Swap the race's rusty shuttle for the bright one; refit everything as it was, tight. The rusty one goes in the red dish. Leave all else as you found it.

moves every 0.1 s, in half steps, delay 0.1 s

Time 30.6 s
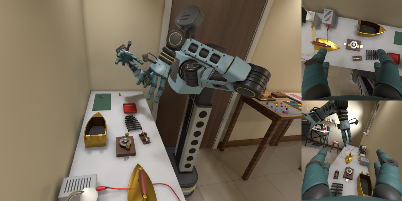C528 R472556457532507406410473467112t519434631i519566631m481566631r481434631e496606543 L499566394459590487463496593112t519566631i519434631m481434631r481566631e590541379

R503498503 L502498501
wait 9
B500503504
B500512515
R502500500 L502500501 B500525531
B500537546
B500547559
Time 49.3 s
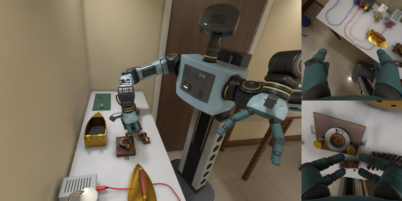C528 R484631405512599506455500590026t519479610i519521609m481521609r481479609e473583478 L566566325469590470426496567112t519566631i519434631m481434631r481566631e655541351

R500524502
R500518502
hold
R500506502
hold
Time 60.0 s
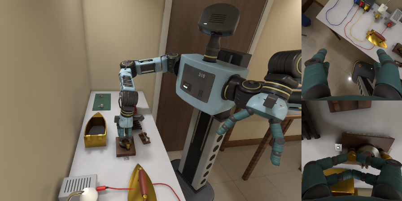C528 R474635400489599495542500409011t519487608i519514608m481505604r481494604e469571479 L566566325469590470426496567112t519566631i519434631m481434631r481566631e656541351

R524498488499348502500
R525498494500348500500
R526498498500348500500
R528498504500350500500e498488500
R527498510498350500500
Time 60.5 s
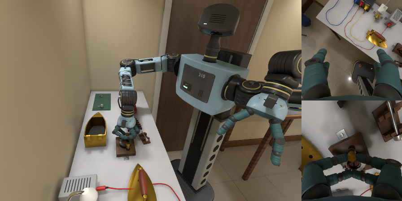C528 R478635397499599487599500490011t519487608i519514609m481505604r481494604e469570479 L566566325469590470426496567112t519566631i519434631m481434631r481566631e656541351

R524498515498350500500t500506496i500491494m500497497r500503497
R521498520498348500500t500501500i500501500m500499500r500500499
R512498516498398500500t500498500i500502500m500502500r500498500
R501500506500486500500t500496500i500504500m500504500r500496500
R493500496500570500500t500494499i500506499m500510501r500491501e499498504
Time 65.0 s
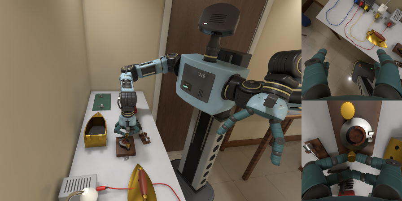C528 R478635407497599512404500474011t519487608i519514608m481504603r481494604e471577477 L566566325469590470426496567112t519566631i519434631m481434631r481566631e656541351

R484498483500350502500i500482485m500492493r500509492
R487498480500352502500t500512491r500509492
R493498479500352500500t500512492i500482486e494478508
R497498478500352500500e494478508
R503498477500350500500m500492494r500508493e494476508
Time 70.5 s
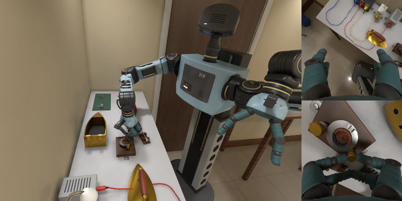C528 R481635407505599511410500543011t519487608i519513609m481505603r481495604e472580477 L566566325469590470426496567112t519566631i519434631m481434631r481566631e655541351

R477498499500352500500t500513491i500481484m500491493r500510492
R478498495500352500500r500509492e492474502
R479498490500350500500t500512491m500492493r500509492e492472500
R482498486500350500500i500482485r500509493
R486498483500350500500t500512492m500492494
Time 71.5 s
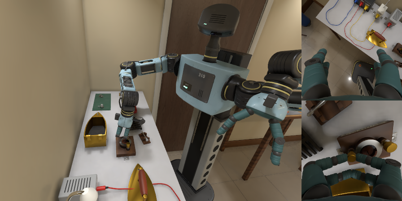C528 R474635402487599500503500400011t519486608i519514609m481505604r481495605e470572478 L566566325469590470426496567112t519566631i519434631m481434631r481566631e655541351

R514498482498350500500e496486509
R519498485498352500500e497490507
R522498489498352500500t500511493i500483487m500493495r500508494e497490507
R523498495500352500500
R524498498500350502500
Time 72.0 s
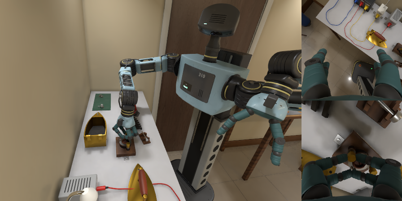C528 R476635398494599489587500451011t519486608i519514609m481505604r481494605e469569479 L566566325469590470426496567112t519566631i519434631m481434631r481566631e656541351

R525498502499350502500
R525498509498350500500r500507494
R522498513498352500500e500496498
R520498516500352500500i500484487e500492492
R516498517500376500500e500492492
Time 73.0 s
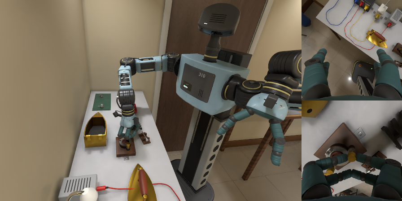C528 R483634400512599494547500588011t519486608i519514609m481505604r481494605e469567479 L566566325469590470426496567112t519566631i519434631m481434631r481566631e656541351

hold
hold
hold
R501490504
R501482504
R501472504
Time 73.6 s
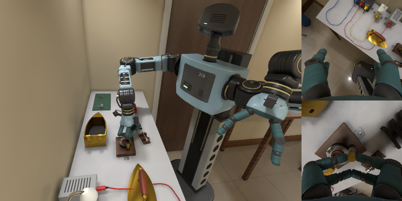C528 R483633400512599494547500588011t519486608i519514609m481505604r481494605e469567479 L566566325469590470426496567112t519566631i519434631m481434631r481566631e656541351

R500468502500502500500
R497464507500510500500
R491464514502522500500
R480466529502544500500
R467470543504568499500
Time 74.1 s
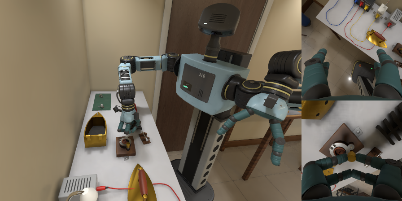C528 R483627401511599494551500586011t519486608i519514609m481505604r481494605e468564480 L566566325469590470426496567112t519566631i519434631m481434631r481566631e656541351

R454478558504592499500e496482563
R444486569506608499500
R440494578506618499500
R437496581506620499500
R436500587506622501500
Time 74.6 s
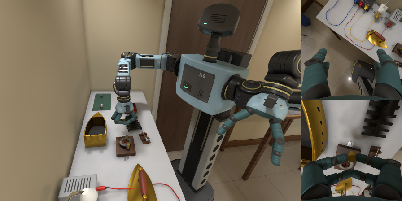C528 R474623411507599491591498542011t519486608i519514609m481505604r481494605e468561493 L566566325469590470426496567112t519566631i519434631m481434631r481566631e655541351

R435500589508622500500
R435500593506624501500e518490578
R436500595506624501500
R437500599506624501500
R440500602506624501500
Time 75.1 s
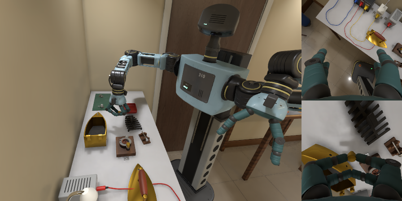C528 R461623429499600492591498459011t519486608i519514609m481505604r481494605e471560509 L566566325469590470426496567112t519566631i519434631m481434631r481566631e655541351

R442500604507622503500
R445500607505622503500
R449500608505622503500
R452498610505624505500e534492556
R456498609505624505500e532490550
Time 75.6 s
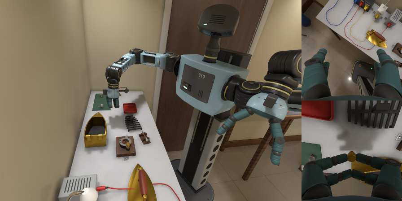C528 R449623450494600498530500404011t519486608i519514609m481505604r481494605e477560523 L566566325469590470426496567112t519566631i519434631m481434631r481566631e655541351

R458498608505624505500
R461500608505624505500
R463498607503622505500
R467502604503622505500
R470508601503622505500
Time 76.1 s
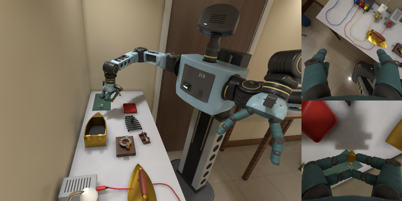C528 R441623472494600507447503415011t519486608i519514609m481505604r481494605e484559532 L566566325469590470426496567112t519566631i519434631m481434631r481566631e655541351

R473526597503618505500
R477544587503612505500
R483566570503590505500
R489578550501564504500
R494576528501538504500
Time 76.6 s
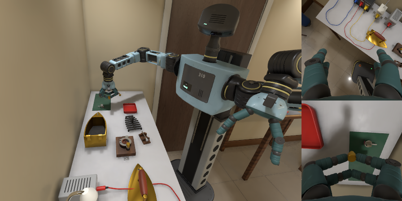C528 R435629490499599512402502478011t519486608i519514609m481505604r481494605e489560537 L566566325469590470426497567112t519566631i519434631m481434631r481566631e655541351

R497564515
R501548506500508502500
R503536503
R502528501
R502520501
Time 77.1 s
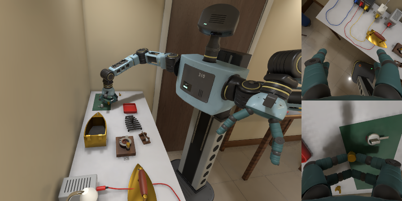C528 R435642494500599513400500495011t519486608i519514609m481505604r481494605e488562536 L566566325469590470426497567112t519566631i519434631m481434631r481566631e655541351

R502514500
R502508500
hold
hold
hold
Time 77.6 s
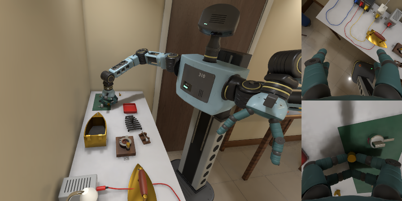C528 R435645494499599513400500495011t519487608i519514609m481505604r481494605e487562535 L566566325469590470426496567112t519566631i519434631m481434631r481566631e655541351

R500500500
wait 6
Rm500494495r500506494
Rt500510494m500495495r500505494
Rt500505498i500492495m500499498r500501498
Rt500499500i500501500m500503500r500498500
Rt500498500i500502500m500505501r500495501
Rt500496500i500504500m500506501r500494501
Rt500494500i500506500m500511502r500490502
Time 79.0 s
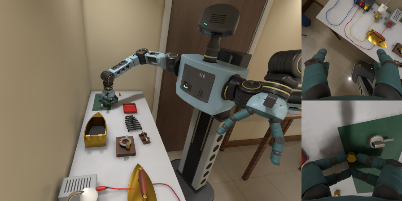C528 R434645494499599513400500495016t519484609i519516609m481508605r481491605e487562535 L566566325469590470426497567112t519566631i519434631m481434631r481566631e655541351

Rt500494500m500510503r500491503
Rt500498500i500502500m500508503r500493503
R502496501t500501500r500496502
R502494501i500499500
R502490501m500501501
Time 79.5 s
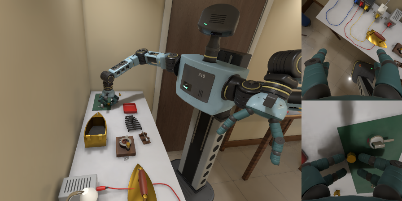C528 R434645494499599513400500495025t519480609i519520609m481519608r481481608e487563535 L566566325469590470426497567112t519566631i519434631m481434631r481566631e655541351

R502478501
R502466500t500499501i500501500m500501501r500499501
R505452495500502500500
R509438488500504500500t500499500
R522430462500510500500r500499500
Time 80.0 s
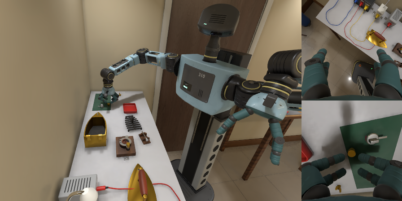C528 R435639494499599513400500496025t519480610i519521609m481520609r481480609e488562536 L566566325469590470426497567112t519566631i519434631m481434631r481566631e655541351

R539430429500520500500
R556442397500528500500
R569458373500534500500
R574476361500538498500
R577488355500540498500e443508425
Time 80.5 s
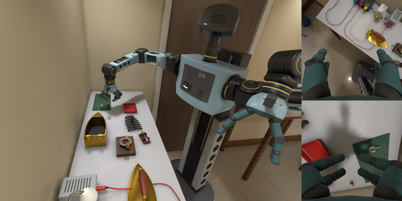C528 R443627477501599513401499511026t519479609i519521609m481521609r481479609e486561534 L566566325469590470426497567112t519566631i519434631m481434631r481566631e655541351

R578496352498540499500
R580498352498540500500
R580500352498540500500
R580500352498542499500
R578500352498542499500e461512378
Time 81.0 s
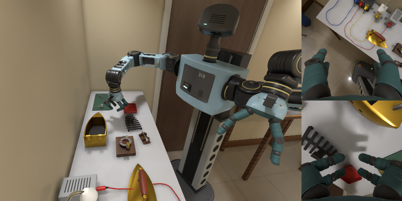C528 R458627447504599512408499538026t519479609i519521609m481521609r481479609e474563517 L566566325469590470426497567112t519566631i519434631m481434631r481566631e655541351

R578498350498542499500
R576498351498540500500
R578498350498540500500
R578502350498540500500
R576504351498540499500
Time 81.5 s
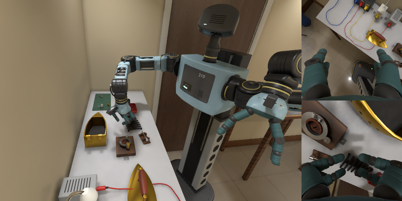C528 R473626417508599511422499562026t519479609i519521609m481521609r481479609e468566490 L566566325469590470426497567112t519566631i519434631m481434631r481566631e655541351

R571510362498538499500e526514367
R561516381498532499500e531510386
R545522411498524500500
R529528440498516500500
R517530467498510500500
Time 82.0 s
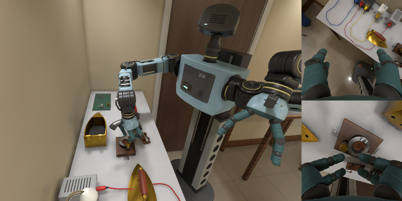C528 R485629392511599509438500578026t519479609i519521609m481521609r481479609e472569464 L566566325469590470426497567112t519566631i519434631m481434631r481566631e655541351

R507530484
R503526495
R500520500
R500512502
R500508502
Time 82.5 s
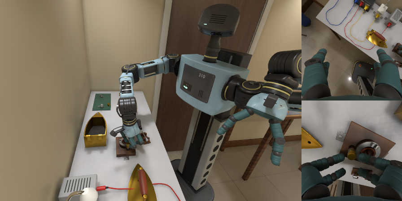C528 R487635388511599508440500580026t519479609i519521609m481521609r481479609e475572460 L566566325469590470426496567112t519566631i519434631m481434631r481566631e655541351

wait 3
R501500504
hold
R499500504t500505500i500495500m500495500r500505500
R499500504
Rt500505500i500495500m500495500r500505500
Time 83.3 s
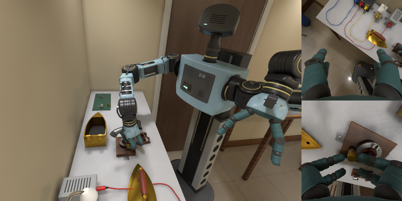C528 R487635388511599508440500580024t519480609i519520609m481520609r481480609e475572460 L566566325469590470426496567112t519566631i519434631m481434631r481566631e655541351

Rt500505500i500495500m500495500r500505500
Rt500499500i500495500m500495500r500505500
Rt500499500i500500499m500495500r500505500
Ri500500499m500495500r500505500
Rm500495500r500505500
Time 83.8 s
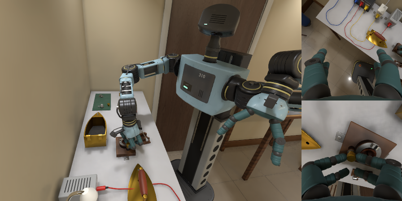C528 R487636389511599508440500580015t519483610i519515610m481512609r481488609e475572460 L566566325469590470426496567112t519566631i519434631m481434631r481566631e655541351

Rm500495500r500505500
Rm500495500r500505500
Rt500505497i500493496m500495496r500505496
Rt500513489i500481484m500485484r500515484
Rt500519482i500475472m500478471r500522471
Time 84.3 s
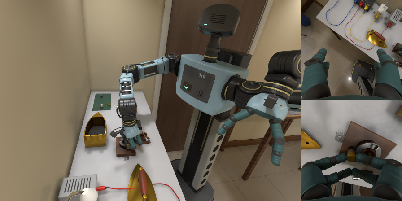C528 R487636389511599508440500580013t519485609i519514609m481506609r481494608e475572460 L566566325469590470426496567112t519566631i519434631m481434631r481566631e655541351

Rt500519481i500475470m500478470r500522470
Ri500475471m500478473r500522473
Rt500519483
R500496502499498502500
R499496504499484502500
R497496507498468500500
R494496508500446500500
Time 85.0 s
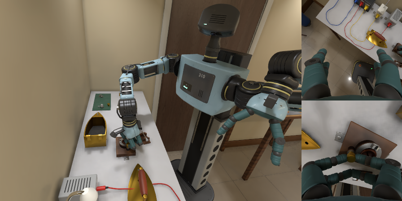C528 R487636389510599508439500579010t519486607i519512607m481504606r481496606e475572460 L566566325469590470426496567112t519566631i519434631m481434631r481566631e655541351

R492496510500426500500
R486496509498400500500e500484492
R482496510498376500500
R479496507500360500500
R476496504500354500500
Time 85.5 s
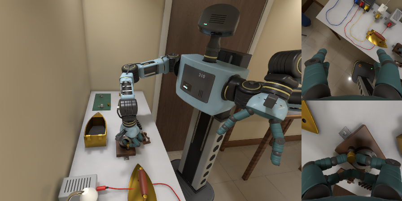C528 R484636390505599512407500536010t519486607i519512607m481504606r481496606e475571459 L566566325469590470426496567112t519566631i519434631m481434631r481566631e655541351

R477496499500352500500e499482494
R478496495500350500500e498482499
R481496490499350502500e496480501
R484496485498350500500e496480501
R488496482500350500500
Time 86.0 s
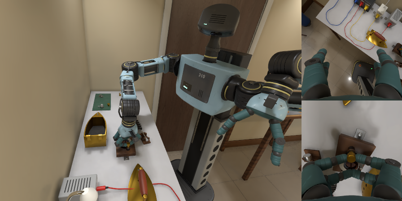C528 R479636389492599510420500440010t519486607i519512607m481504606r481496606e474567459 L566566325469590470426496567112t519566631i519434631m481434631r481566631e655541351

R492496481500350500500
R497496480500350500500
R501496479500350500500
R508496480500350500500e496494509
R510496481498350500500e496492507
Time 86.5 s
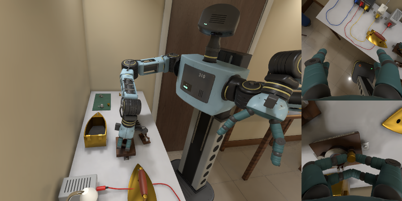C528 R477636385487599499511500401010t519486607i519512607m481504606r481496606e474565460 L566566325469590470426496567112t519566631i519434631m481434631r481566631e655541351

R515496484498350500500e496492507
R518496488498350500500e496494507
R521496493500350500500
R524496496500350500500
R523496503500350500500
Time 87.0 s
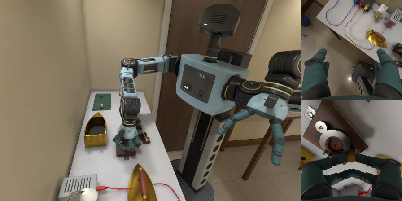C528 R481636381494599488591500458010t519486607i519512607m481504606r481496606e473564461 L566566325469590470426496567112t519566631i519434631m481434631r481566631e655541351

R524496507500350500500
R523496511500350500500t500518484i500475470e501502498
R520496516500350500500t500514489i500479478m500482481r500518481e503500493
R517496519500348500500t500505497i500491494m500493495r500507495e503498495
R513496520500364500500t500499500i500501500m500501500r500499500e503498495
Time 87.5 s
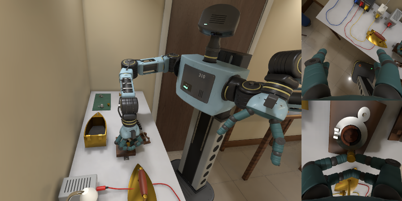C528 R486636381507599489582500557010t519486607i519512607m481504606r481495606e473565462 L566566325469590470426496567112t519566631i519434631m481434631r481566631e655541351

R505496511500440500500t500497500i500503500m500503500r500497500
R496498499500530500500t500495499i500504499m500504499r500496499
R489498490500602500500t500494500i500506500m500511501r500489501
R485500487500634500500t500496501i500506500m500511502e499496502
R483500490500646498500t500500501i500502501m500509502r500491502e499494502
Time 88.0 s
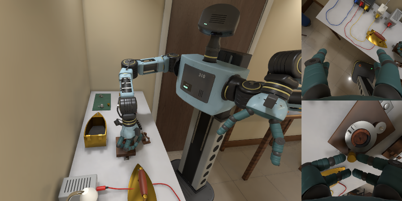C528 R486635382510599492563500578021t519480607i519518608m481510607r481490607e473565462 L566566325469590470426496567112t519566631i519434631m481434631r481566631e655541351

R480498492498648499500e499492502
R477498497498650499500e500494498
R476498502498650500500t500501501
R477500507500648500500
R478498511500648500500
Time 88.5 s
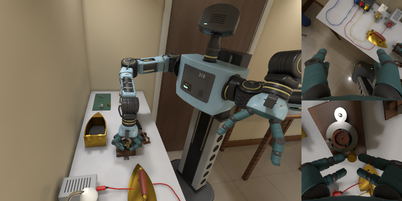C528 R482636380498599487599500488023t519480609i519520609m481519609r481481608e473564462 L566566325469590470426496567112t519566631i519434631m481434631r481566631e655541351

R481498517500648500500e504500491
R484498520498650500500e504500491
R489500523498650500500e504500491
R494500526500650500500e504502493
R498500527500650500500e506506488
